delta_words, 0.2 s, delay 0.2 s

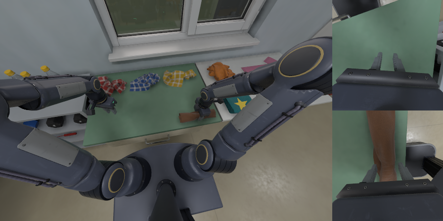R 209 636 333, 0 100 0, 17 0 -98, 59. L -316 560 313, 0 100 0, -98 0 17, 30. Base. Head -10 60. Camera 1432, 0 87 50, 100 0 0

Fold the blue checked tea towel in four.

R up 29 away 2 L right 0 B500500500
